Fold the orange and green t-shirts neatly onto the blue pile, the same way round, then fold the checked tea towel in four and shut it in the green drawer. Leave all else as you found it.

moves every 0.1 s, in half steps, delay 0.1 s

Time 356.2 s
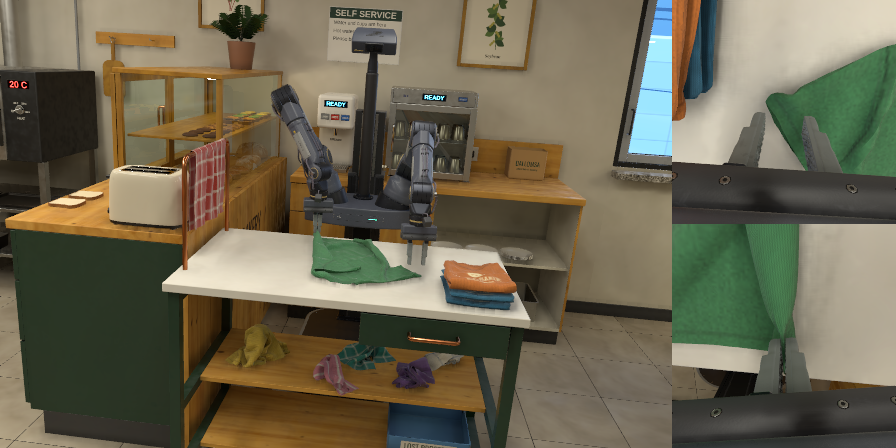C515 R492659797500600500400500492003e455537825 L575657708500599487400500502035e583559783

R520490502500506500500 L503518497498506499500
R523490500500506500500 L501518502
R523492500500506500500 L501518502
R524492503500506500500 L499518502
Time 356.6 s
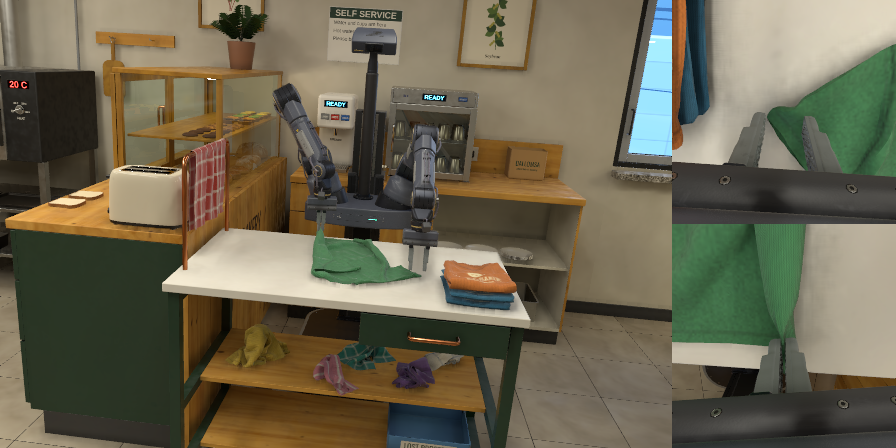C515 R496657796500600500400500496003e457536825 L576661707499599486400500507035e583562782

R524490503500506500500 L499516502
R523490500500506500500 L499516502
R521492500500506500500 L499516502
R514494502 L499510502
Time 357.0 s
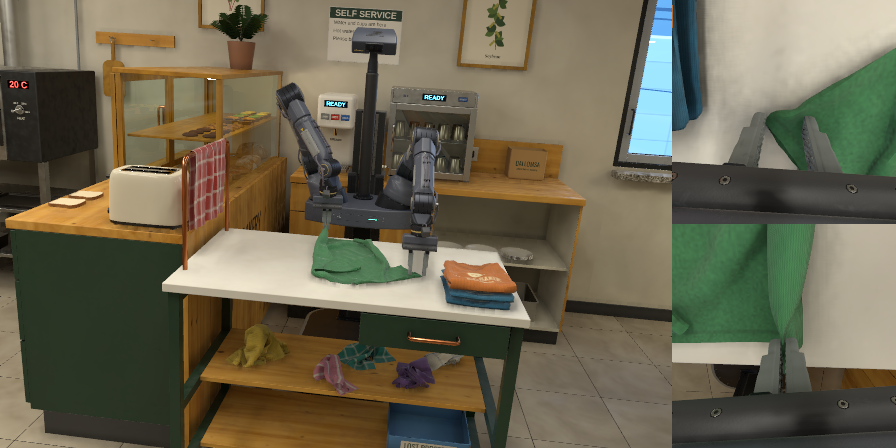C515 R501655796500600500400500501003e460535824 L576666707499599486400500507035e583564781

L499502502500500500492
R506502500 L499504504
R511506499498502499500 L497504503500500500490
R515508500 L495504503
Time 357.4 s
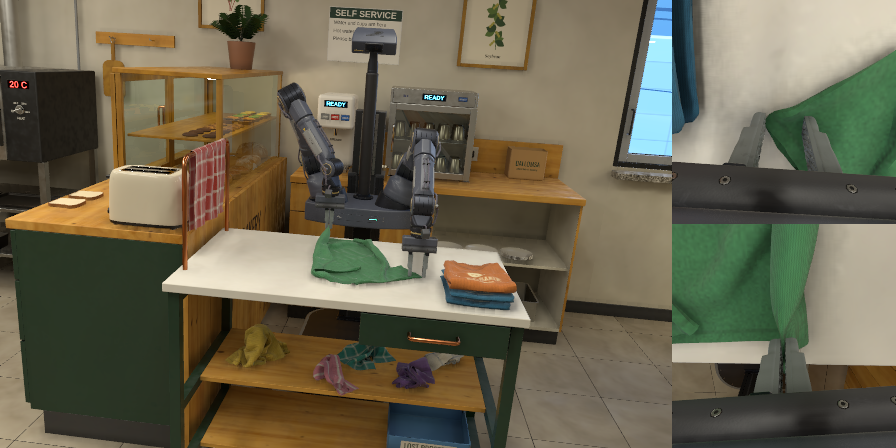C515 R503655796500600500400500502003e461535823 L576666707499599486400500507031e583564781

R514510502500502500500 L497504503500500500493
R515508500500502500500 L495504503
R515508500500502500500 L497504503501500498496
R515508500500502500500e506510485 L494504505
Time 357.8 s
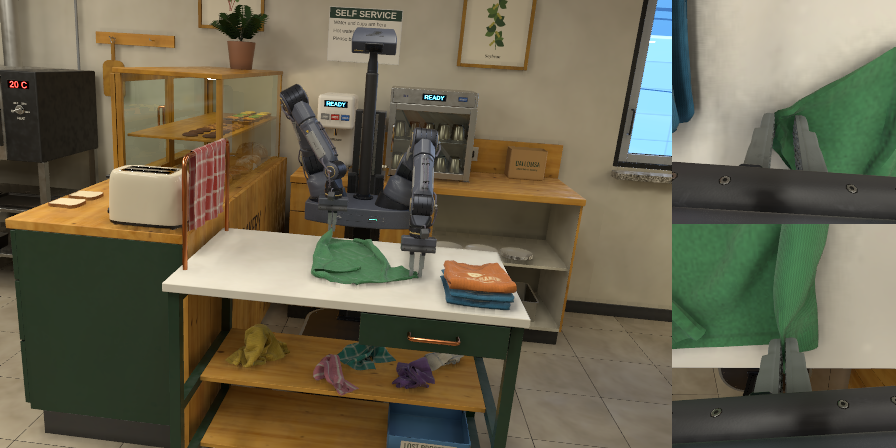C515 R506657796500600500400500503003e464536820 L575666707499599486400499507018e583564781

R515508500500502500500e506510485 L494504505500500500496
R512508501500502500500
R514508502500502500500 L497504503500500500497
R515506500 L495504503
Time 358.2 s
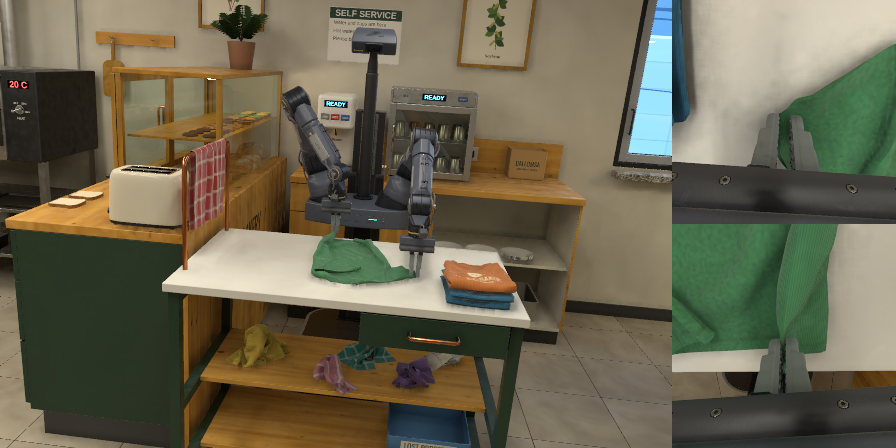C515 R509659796500600500400500504003e466538817 L574666707499599486400500507010e582564781

R513506499500502500500 L495504503501500498495
R515508500500504500500 L494504505
R514508502500502500510 L494504505
R508504502500502500506
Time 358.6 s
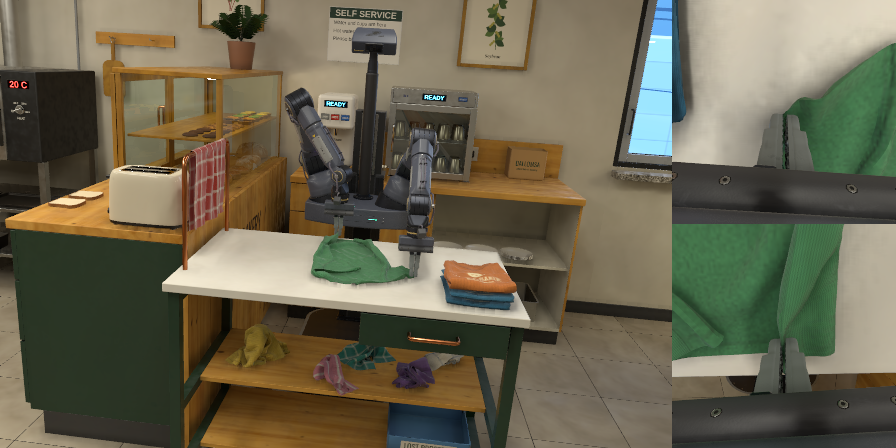C515 R512661795500600500400500506003e469539815 L573666707499599486400500507003e581564781

hold
hold
R499500502498500499506
hold
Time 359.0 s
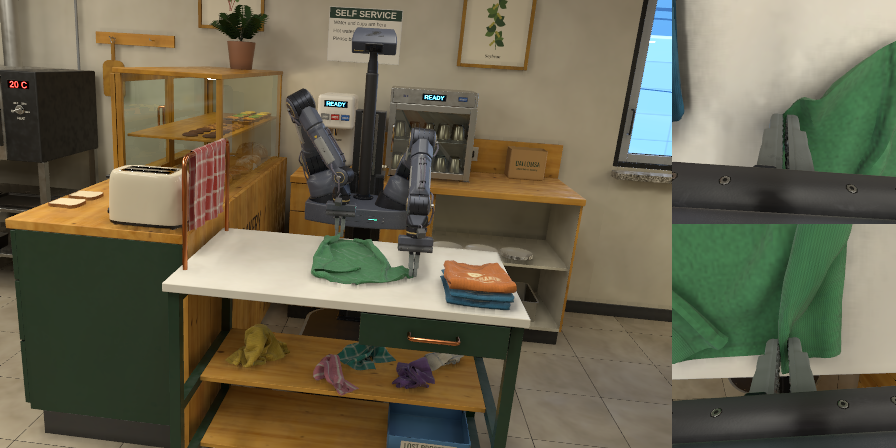C515 R513661795500600500400500507008e470540814 L573666707499599486400500507003e581564781

hold
hold
R500498500500500500508
hold
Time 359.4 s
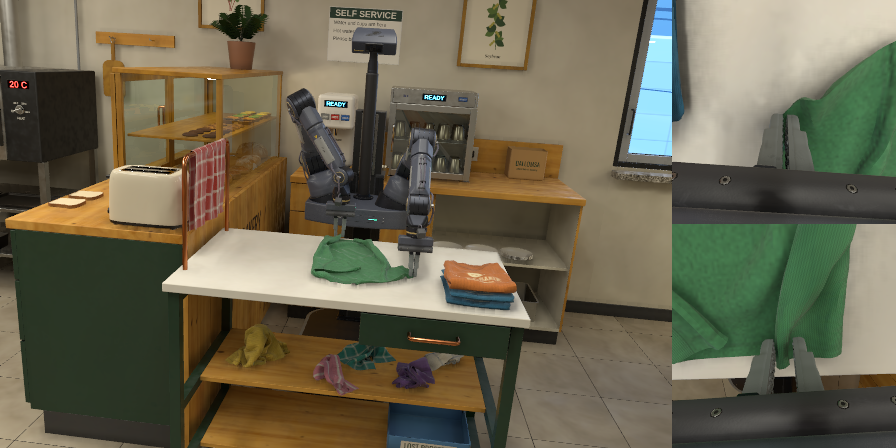C515 R513661795500600500400500507016e470540814 L573666707499599486400500507003e581564781

hold
hold
R501508502
R506514502
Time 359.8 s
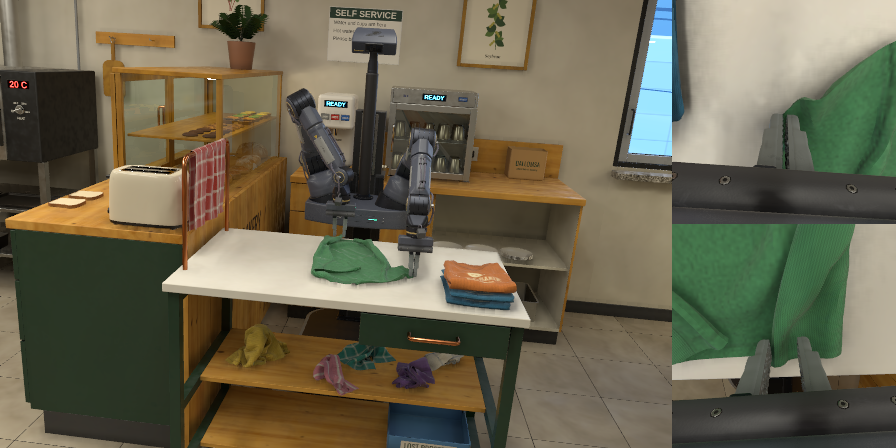C515 R513661795500600500400500507024e470540814 L573666707499599486400500507003e581564781

R510510501
R515502500
R519500499
R521500500
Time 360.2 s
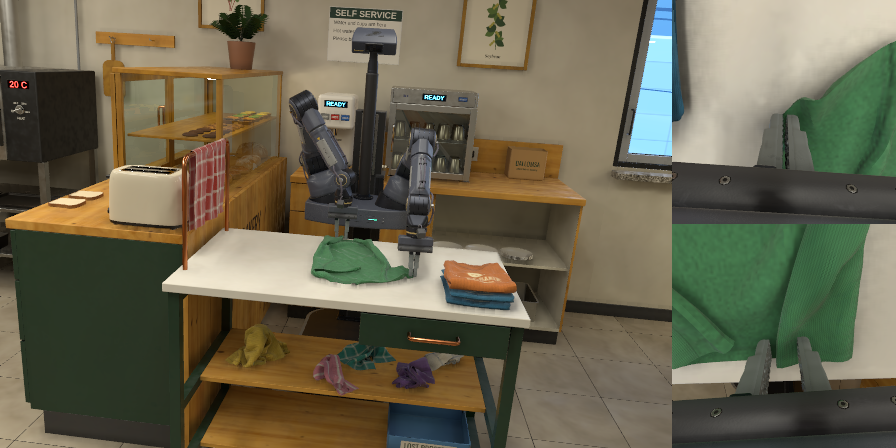C515 R516663795500600500400500507024e473541812 L573666707499599486400500507003e581564781

R519500499
R515496500
R506472500
R496446501
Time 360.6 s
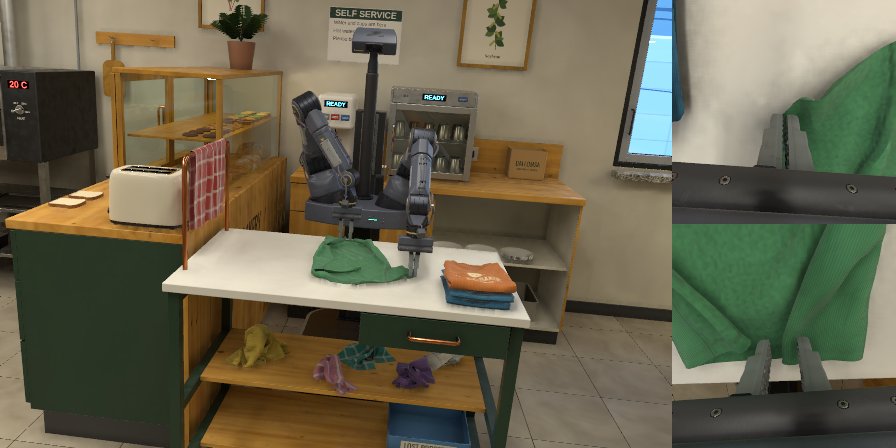C515 R519663795500600500400500507024e475541811 L573666707499599486400500507003e581564781

R487436501
R485438502500498500500
R479458507500486500500e463488529
R472480511502474501503
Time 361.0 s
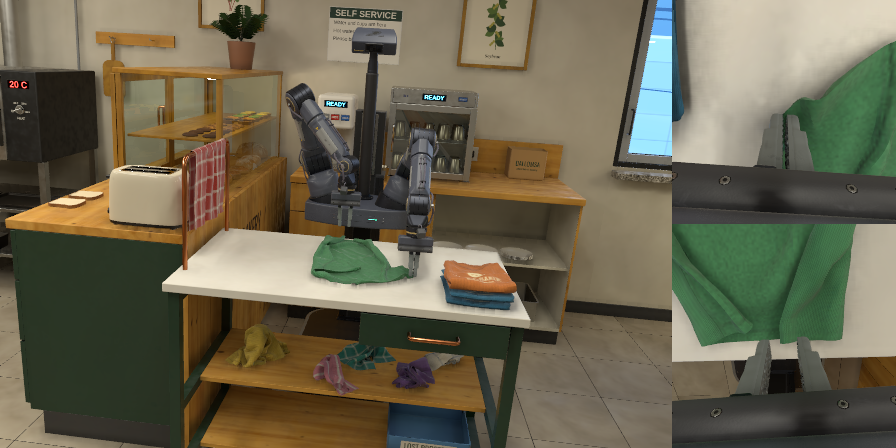C515 R516649795500600499400500505024e469535820 L573666707499599486400500507003e581564781

R468492511502470501500
R468492511500468500504
R469492512500468500500
R469490512500468500500
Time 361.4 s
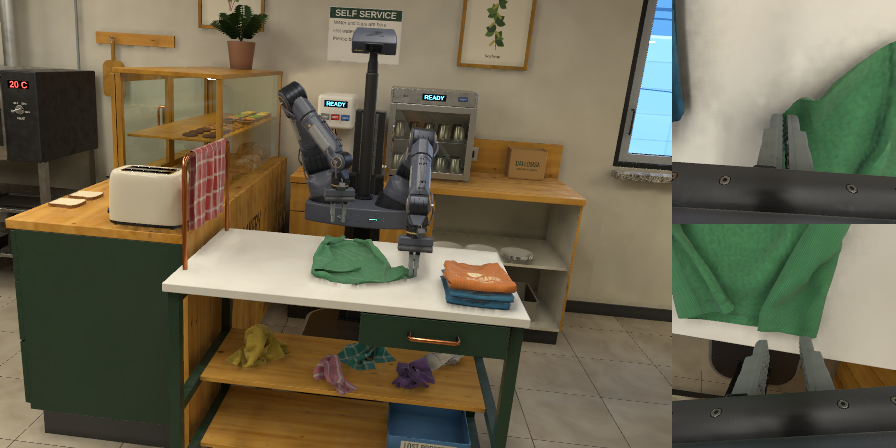C515 R510647797500600500402500482028e462534825 L573666707499599486400500507003e581564781

R470490510500468500500
R468492511500470500500
R468492511500470500500
R468490511499468502504
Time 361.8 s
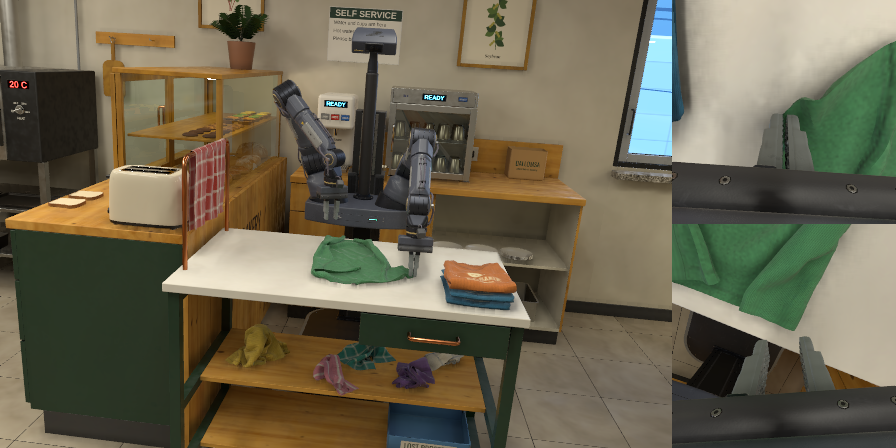C515 R503646799500600500409501459028e456533830 L573666707499599486400500507003e581564781

R469490512499468502500
R469490512500468500505
R468490511500470500500
R468492511500470500500
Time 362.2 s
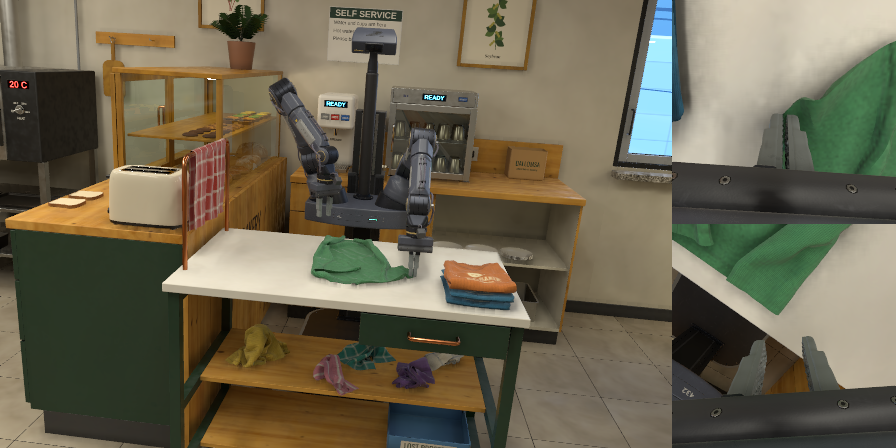C515 R496644802500600500421500438033e451532836 L573666707499599486400500507003e581564781

R469492512500468500500
R472490511500470500500
R483494508500482500500
R494498505
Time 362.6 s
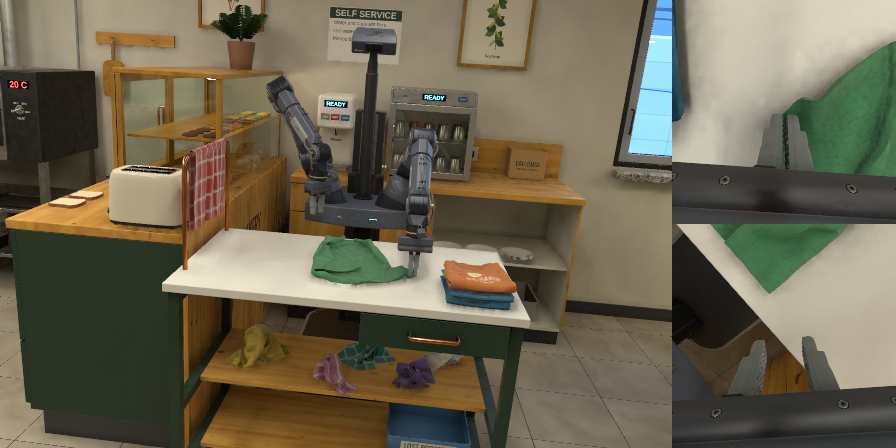C515 R489642804500600500437500422033e448530844 L572666707499599486400500507003e581564781

hold
hold
L491484504
L480466505
L476454504498500501500
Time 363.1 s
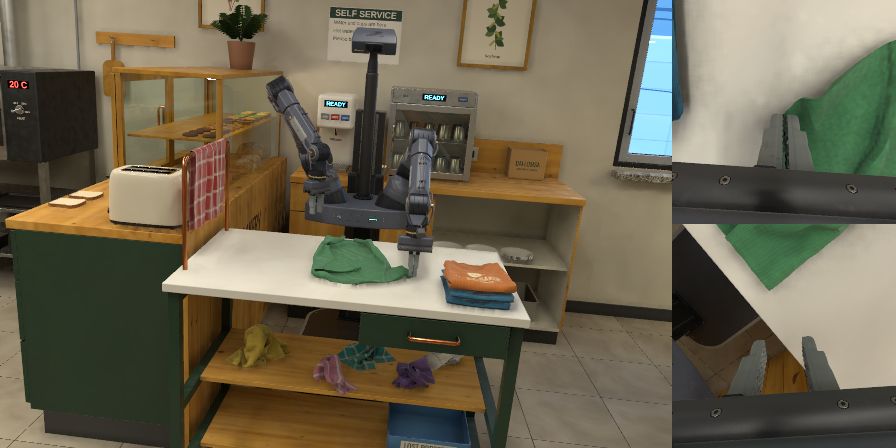C515 R489642804500600500437500422033e448530845 L571664708499599486400500507003e580562782

L478454504
L477460502498500499500
L472464502497502497500
L472468502497504497500
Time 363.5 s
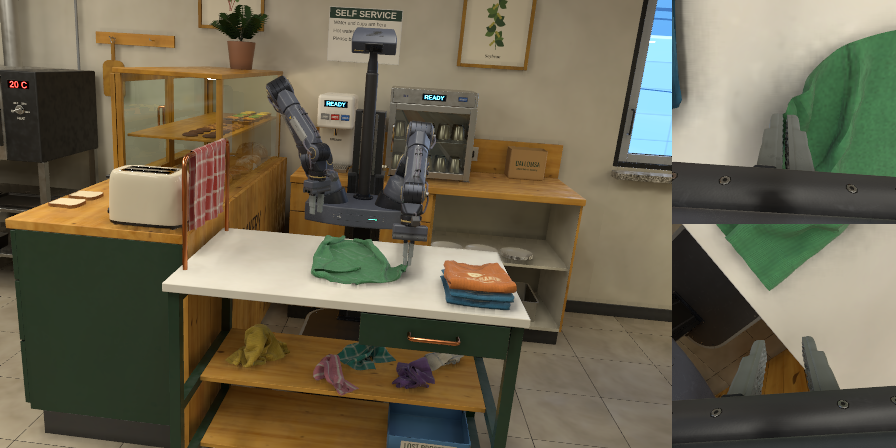C515 R489642804500600500437500422033e448530845 L566656708499599484400500507003e579558784

L472468502497504497500
L472470502
L472470502498504499500
L470472504496504499500
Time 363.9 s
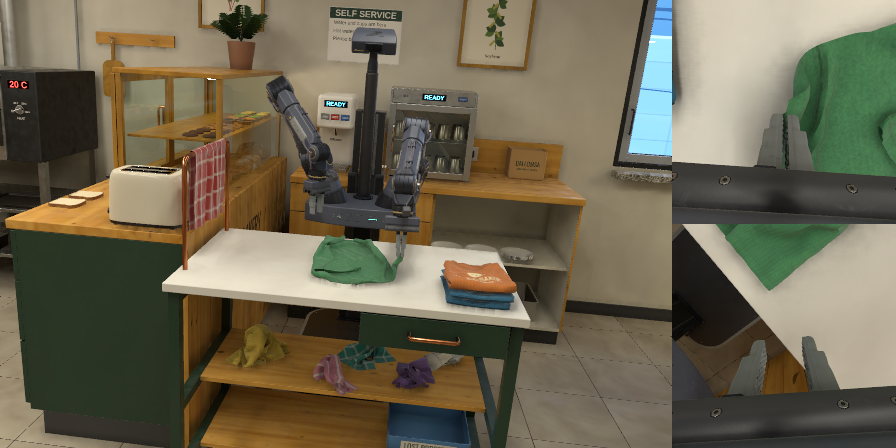C515 R489642804500600500437500422033e448530845 L560649708501598482400502509003e575555787

L470478504497504497500
L470480504497504497500
L470482502
L470482502496504499500
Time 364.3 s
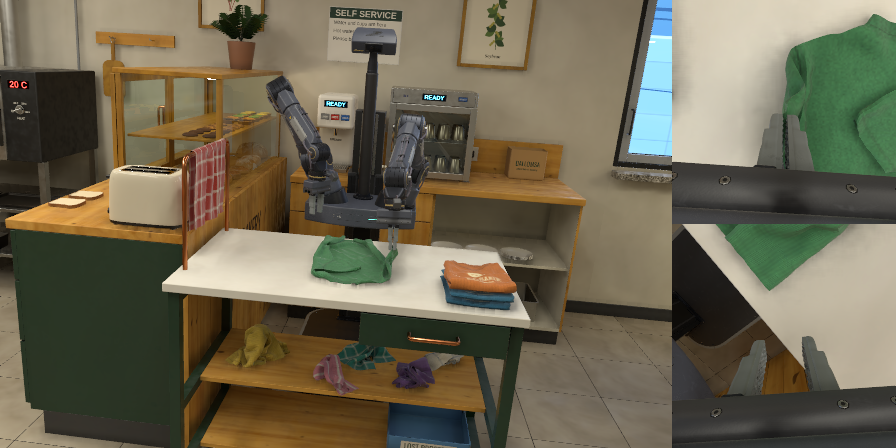C515 R489642804500600500437500422033e448530845 L553644709502598480401504512003e571552789

L470484504
L463486504497504497500
L460488503497504497500
L455490504495506496500
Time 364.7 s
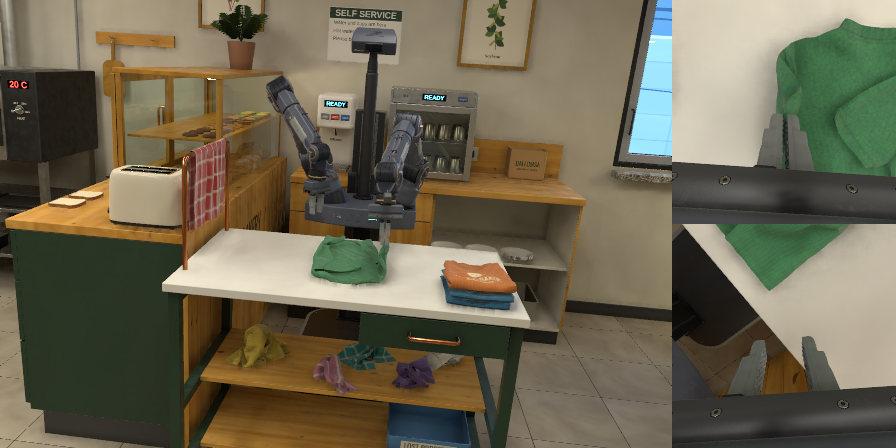C515 R489642804500600500437500422033e448530845 L546641709502598478401506515003e567552791

L455492504495506496500
L462500503496504499500
L466506503496504499500
L468508503
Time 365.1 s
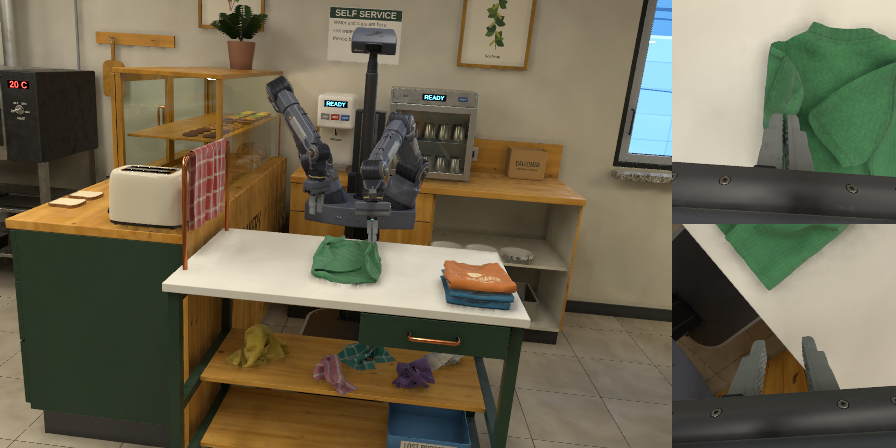C515 R489642804500600500437500422033e448530845 L536640710503597475402508518003e561553792

L468510503498502499500
L468510503496504499500
L467510505497504497500
L469512506497504497500
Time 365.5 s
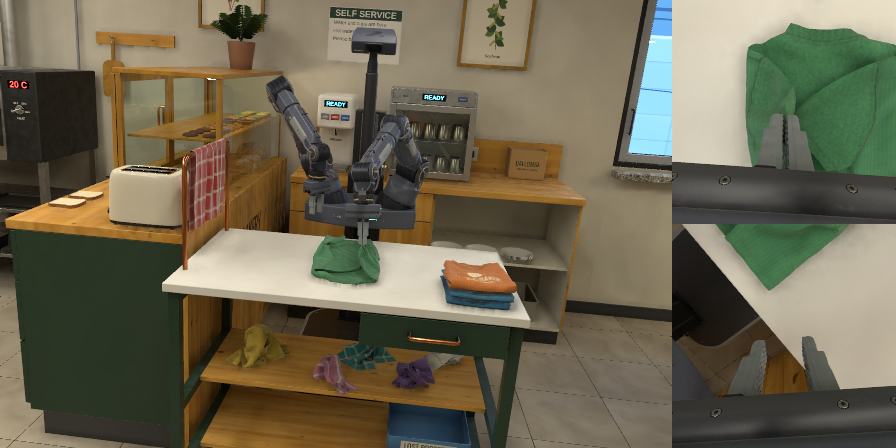C515 R489642804500600500437500422033e448530845 L529642710503596472403509520003e557555792

L470516504
L470518502496504499500
L472518502
L472518504496504499500
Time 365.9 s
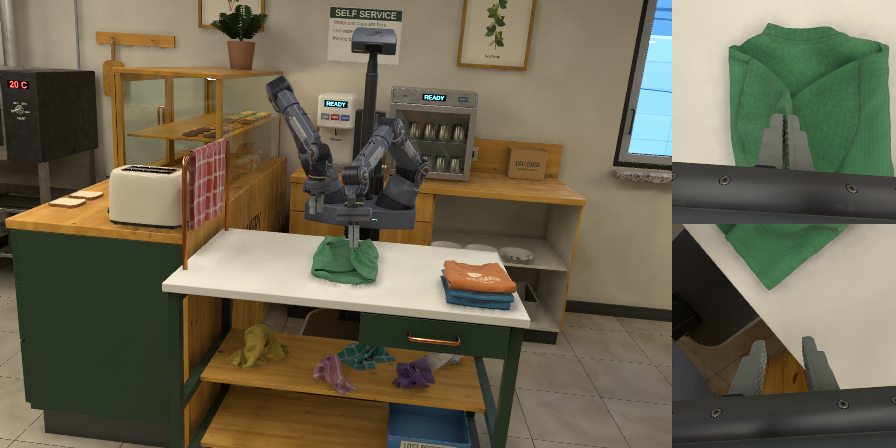C515 R489642804500600500437500422033e448530845 L522646710505595470403512523003e552558792

L472518504
L472520504496504499500
L474522503
L476524504496502499500
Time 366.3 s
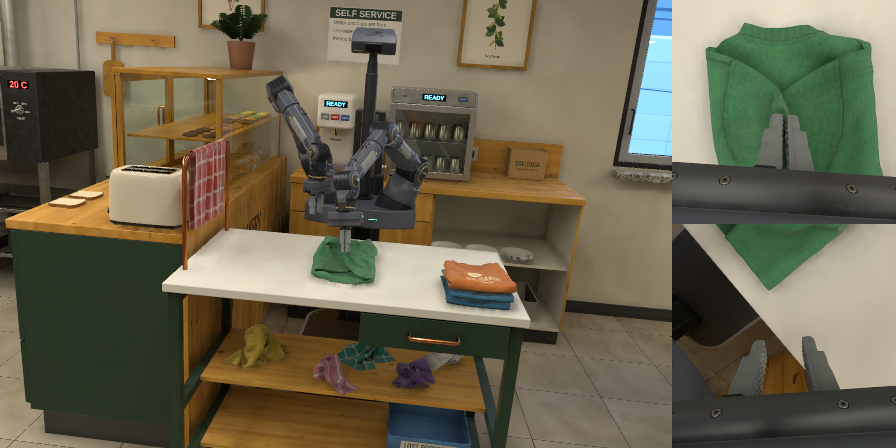C515 R489642804500600500437500422033e448530845 L515650711505595468404513525003e547562793

L476524505496504499500
L476524505496504499500
L478522504
L487514502498502499500
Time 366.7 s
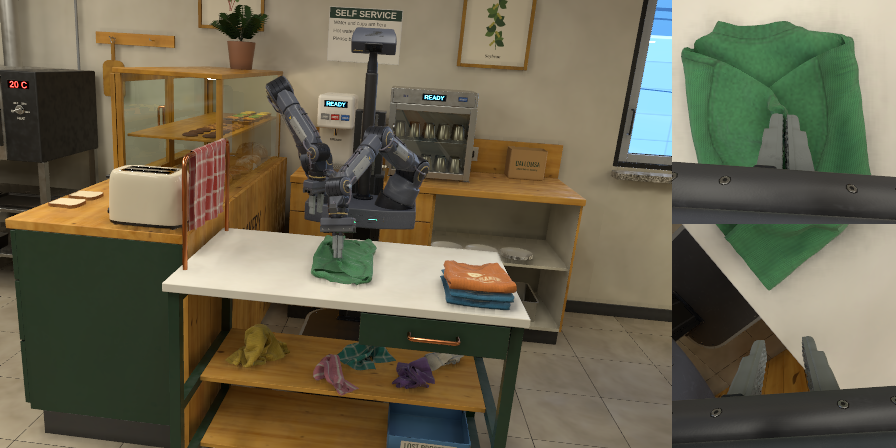C515 R489642804500600500437500422033e448530845 L510656712505594466405514527003e543566793

hold
hold
hold
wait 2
L504498501
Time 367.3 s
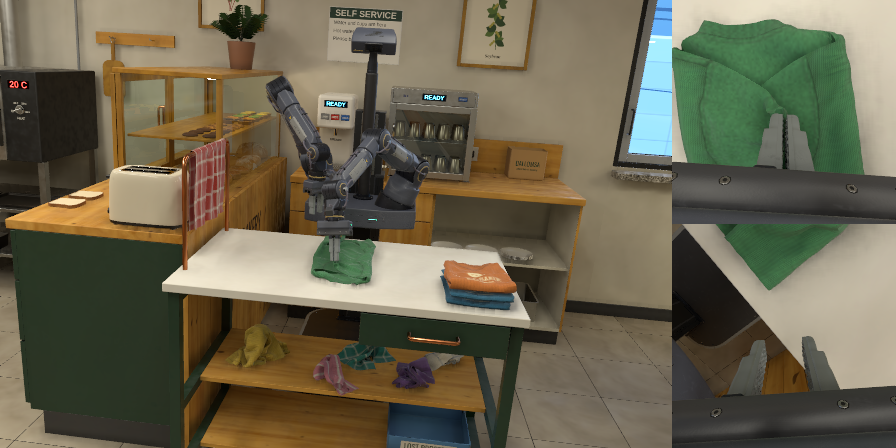C515 R489642804500600500437500422033e448530845 L508658712505594465405515527003e541568793

hold
hold
hold
L499504502
L499510502
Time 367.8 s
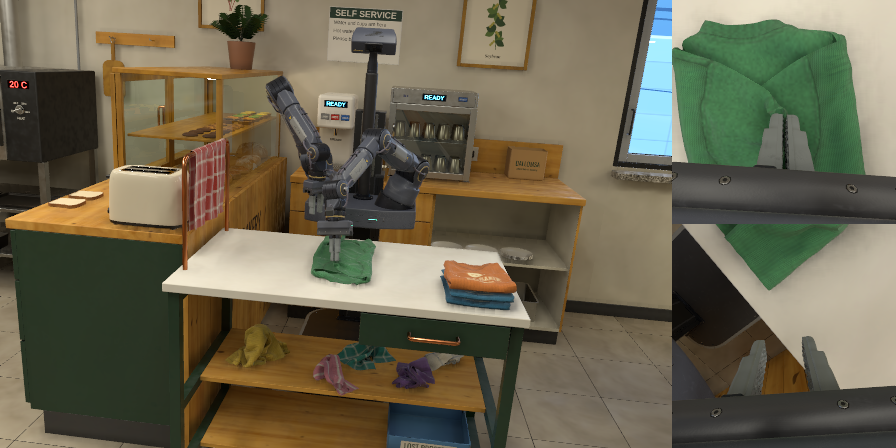C515 R489642804500600500437500422033e448530845 L508658712505594465405515527003e542568793

L499512502
L499510502500500500510
L499506502500500500505
L499502502500500500510
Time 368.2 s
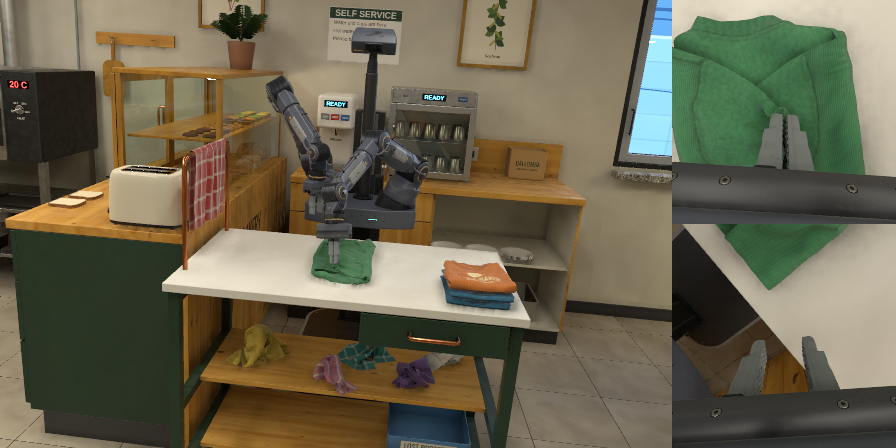C515 R489642804500600500437500422033e448530845 L507661712505594465405515527003e541570792

hold
hold
hold
hold
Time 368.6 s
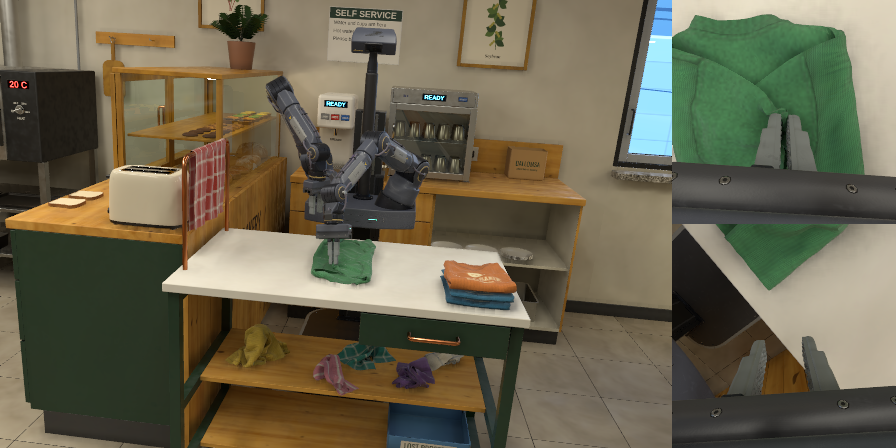C515 R489642804500600500437500422033e448530845 L507661712505594465405515527011e541570792

hold
L502498501500500500506
hold
L503498503500500500506
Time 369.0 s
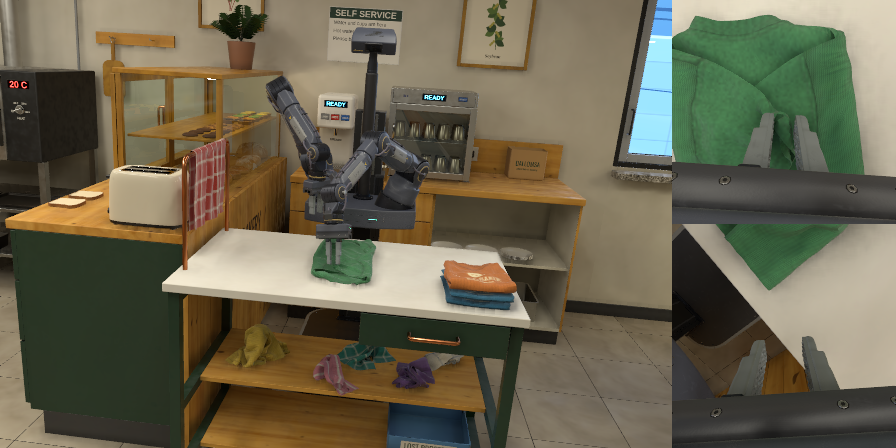C515 R489642804500600500437500422033e448530845 L507661712505594465405515527019e541570792

hold
L499498502
L491500502
L484500504
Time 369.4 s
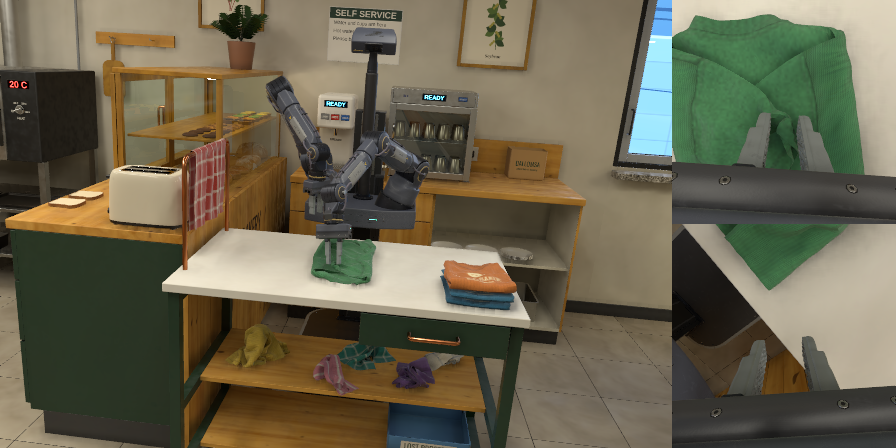C515 R489642804500600500437500422033e448530845 L507661712505594465405515527025e541570792

L480500505
L477500506
L477502506
L480500505
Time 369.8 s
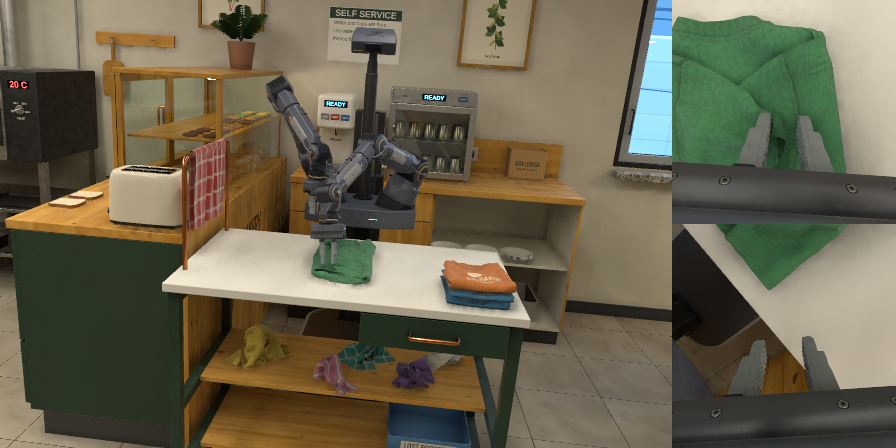C515 R489642804500600500437500422033e448530845 L501662713505594465405515527025e538574793

L480500505
L482498505
L493480510
L506462514
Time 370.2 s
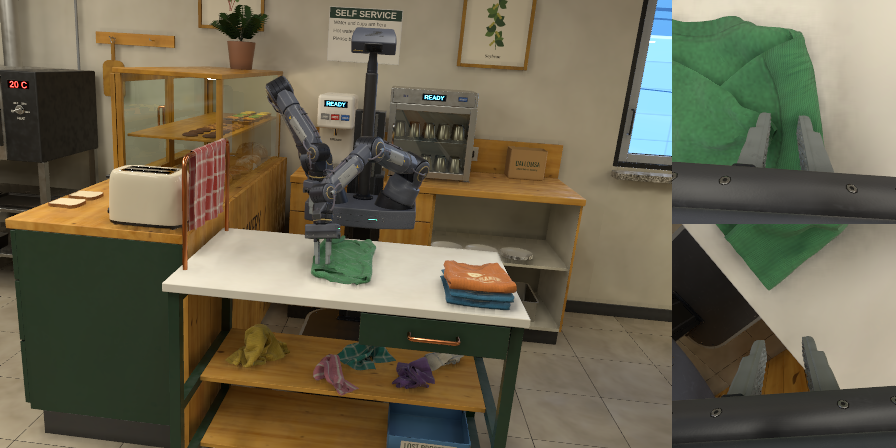C515 R489642804500600500437500422033e448530845 L498661714505594465405515527025e536576793

L514452517
L515452519
L515452519e507456521
L514456517
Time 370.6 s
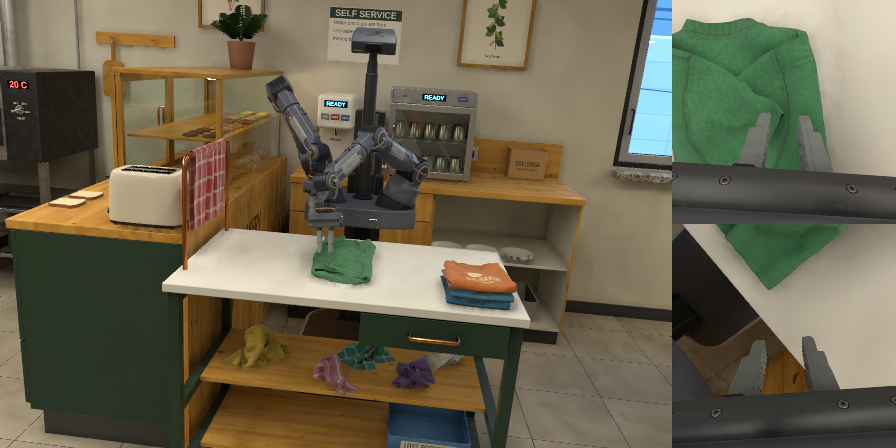C515 R489642804500600500437500422033e448530845 L500652717505594465405515527025e538566797

L509472511
hold
L502498501
hold
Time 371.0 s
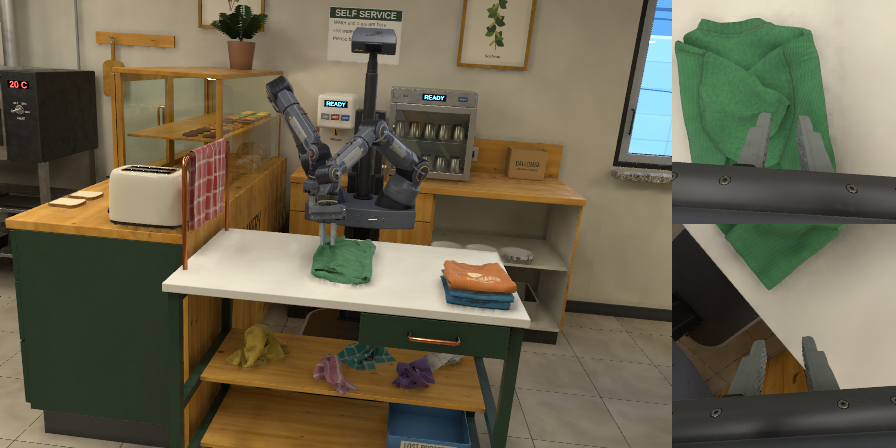C515 R489642804500600500437500422033e448530844 L501647719505594465405515527025e539561799

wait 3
R504498501
hold
hold
R501498502
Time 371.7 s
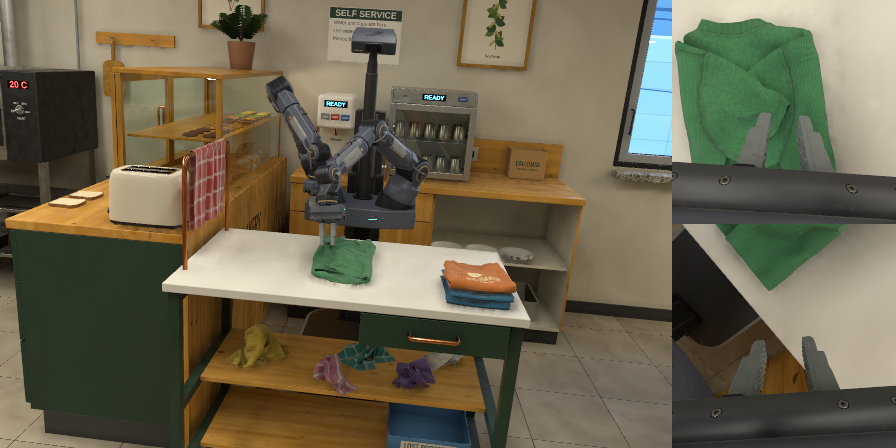C515 R489642804500600500437500422033e448530844 L501647719505594465405515527025e539561799

hold
R504500501498496499500 L512496518502508501500
R508500500499492498500 L530494546504520499500
R513500499499488498500 L543492568507528498503
R513500499499488498500 L545492575509532498500
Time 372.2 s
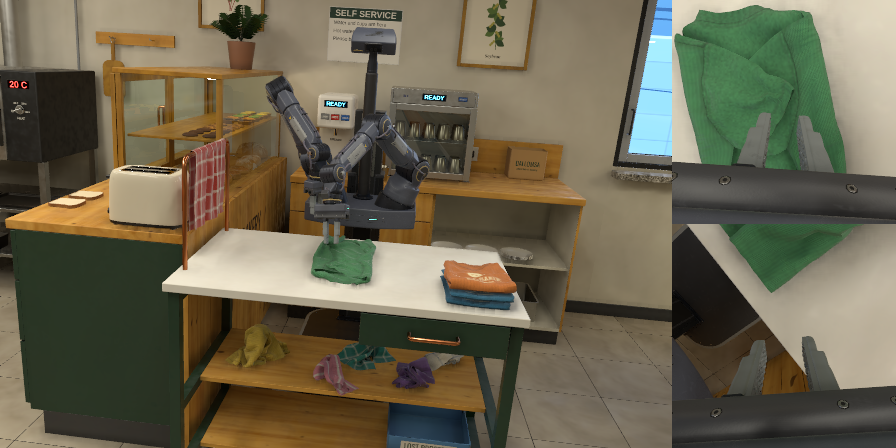C515 R490642804502600500440501420033e448530844 L505646725502594467408515537025e542556801

R511502499497488497500 L544494573509532498504
R511502499497488497500 L546494572509530498500
R511502499499486496500 L546494572509530496505
R511500499499486496500 L546494572509532496500
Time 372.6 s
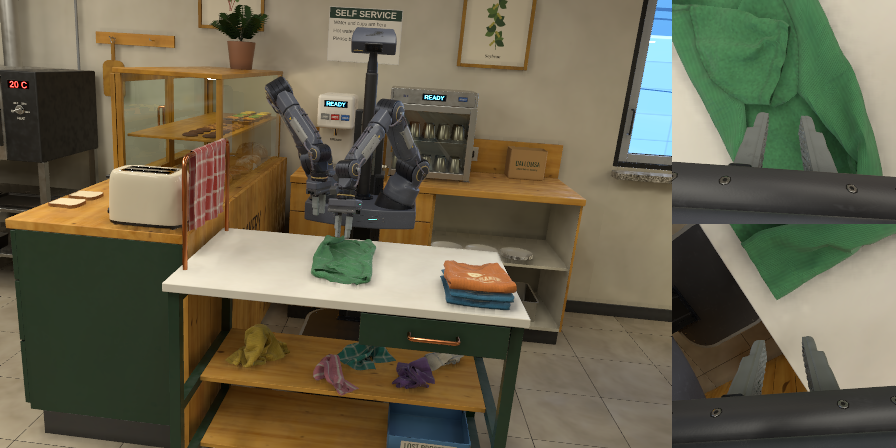C515 R492643803504600498448501414033e447531843 L515645740496596473420513558030e553542806

R511500497497488497503 L544494573509532498500
R513502499497488497500 L545494573509530498500
R513502499499488498500 L546494572509530496503
R511502499499488496500e490510493 L544494573509532496500
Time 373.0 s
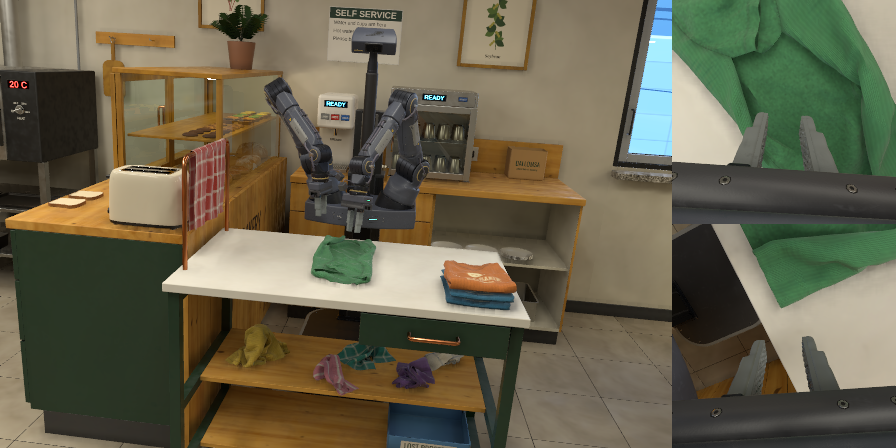C515 R495643802507600497458501409036e446532842 L526644758493598481438510578033e568532811

R511502499497486495500e488510492 L544494571509532496500
R511500499497486497500e491508493 L544494571509530498500
R511500499499488498500e496506493 L545494573509530498500
R511502499499488498500 L545494573509532496500
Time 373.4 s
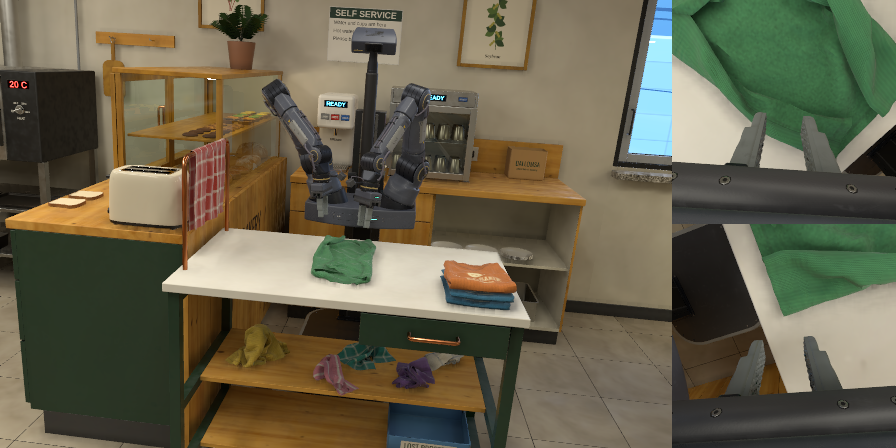C515 R497644802510599497466500406036e445534841 L535643771491599489456506590033e577528814

R511502499497488495500 L542494570509532496503
R511502499497488495500 L542494570509530498500
R513504498499488496500 L532500561508530500500
R516508494499488496500 L510512538503528505500
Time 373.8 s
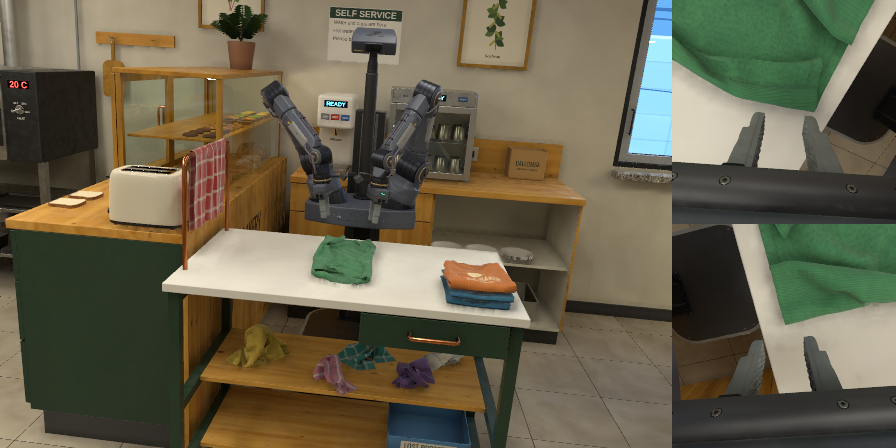C515 R499645801514599497476500403036e443536838 L544642788491600498481501598036e590525821

R517514490497488495500 L492520521502526509500
R517514490498488493500 L487522517501524511500
R519514493500488494500 L486522519499526512500
R519514493499488496500 L488520519499526512500
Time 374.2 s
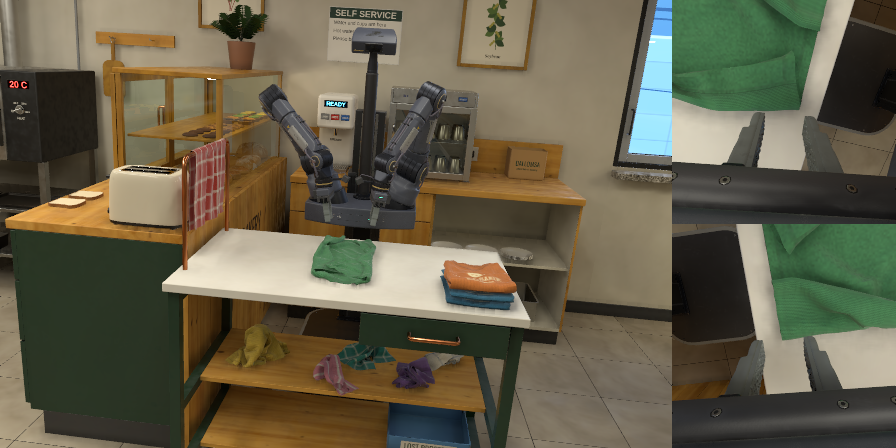C515 R503648799519598498485500401036e442540833 L542647792483599500501500600036e592527817

R514510494499490496500 L492516514500520508500
R507504498 L496508507
hold
hold
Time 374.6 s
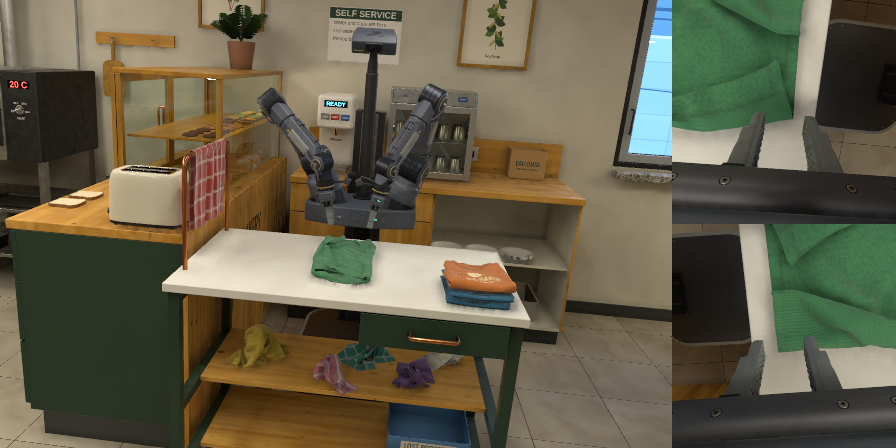C515 R505649798521598498490500401036e442542830 L541649793480598502510500599036e593528814

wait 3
R499500502
hold
hold
R500498500
hold
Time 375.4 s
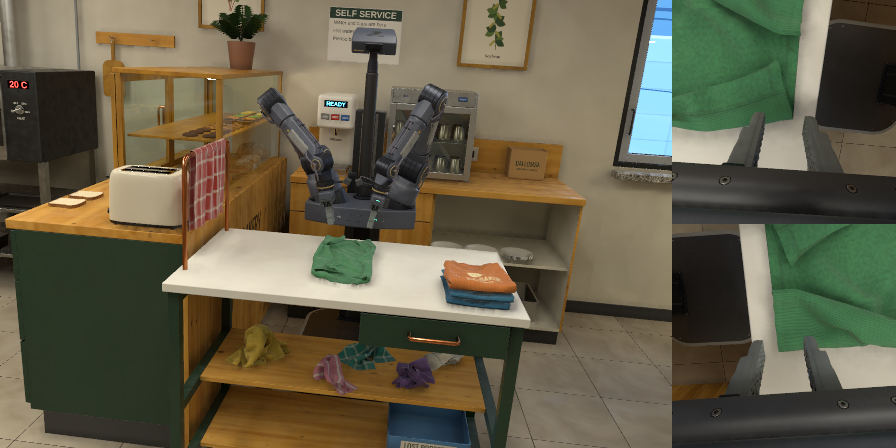C515 R505649798521598498490500401036e442542830 L541649793480598502510500599036e593528814

R500502500498500499500 L499502502
R500522500496500501500 L498520501496500501500
R499540498493498502500 L496540501491500502503
R497548495491498502500 L496550501491500502500
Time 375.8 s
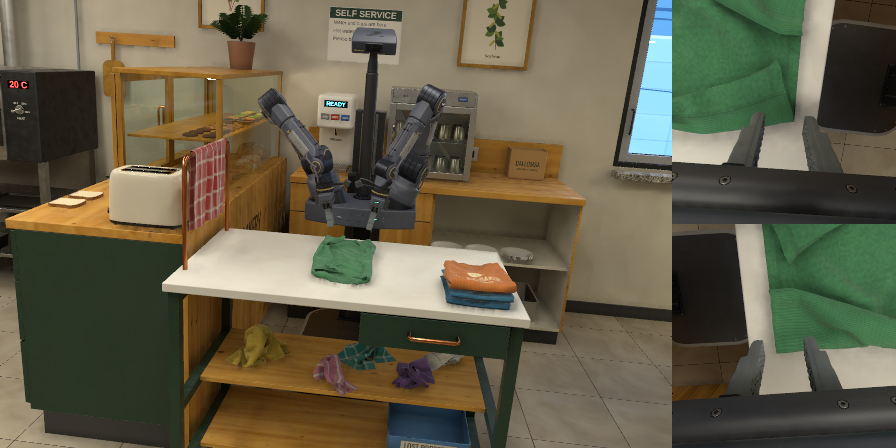C515 R504653797520598496490498401036e442542829 L541653793479598500510502599036e591529813

R497546497490500499500 L495548503492498500500
R500534500 L498534501
R499522502 L499522502
R500516500 L502516501
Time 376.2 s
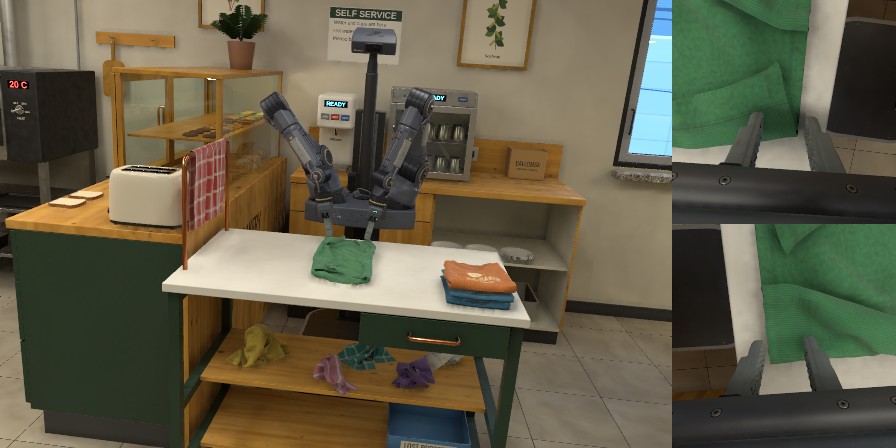C515 R504662797521597491490493401036e445545822 L540662793479598495509507599039e580532808

R501516502 L501516502
R501514502e502512486 L501516502
R501514502e500512485 L501514502
Re500508492 L499508502
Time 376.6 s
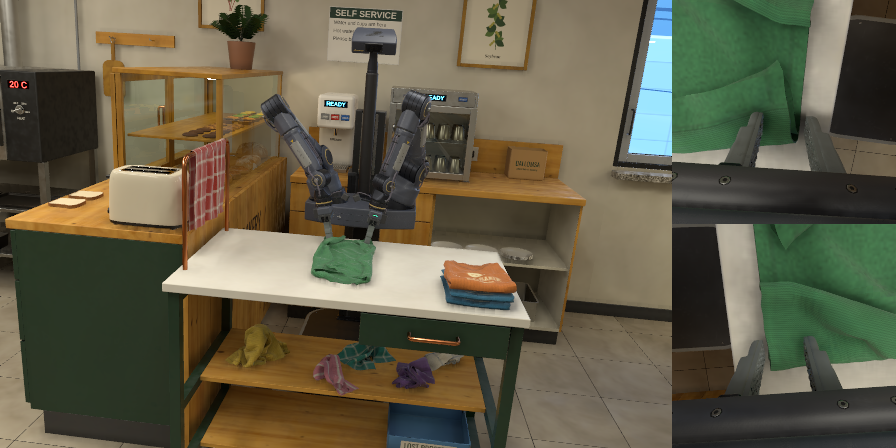C515 R504665797520597491490493401036e446547819 L540666793479598495509507599039e577534806

R500502500499500502497 L500502500499500502495
R501502498 L500502500498500501500
R501502498498500499492 L501502498498500499492
R499502498496500499500 L499502496498500499500
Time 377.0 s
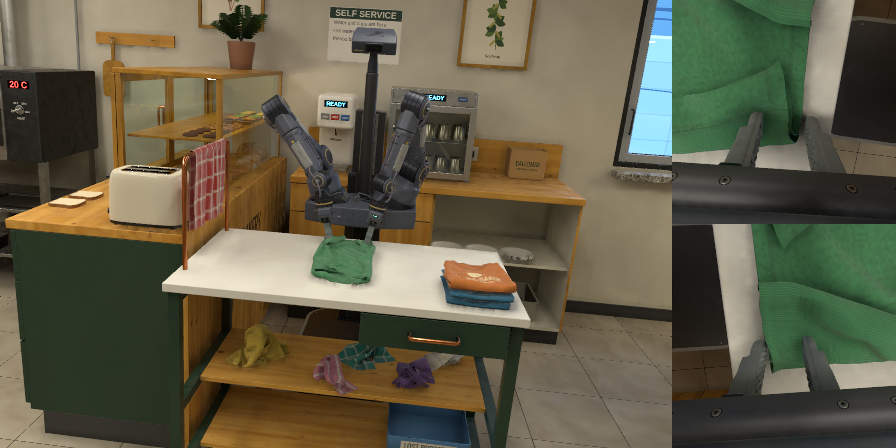C515 R504666796520597490490492401028e447547818 L540666793479598494509508599035e575534806

R499502498498500501497 L499502496498500501491
R499502496498500501500 L501502498496500501500
R499502496498500501496 L501502498496500499496
L501502496498500499500
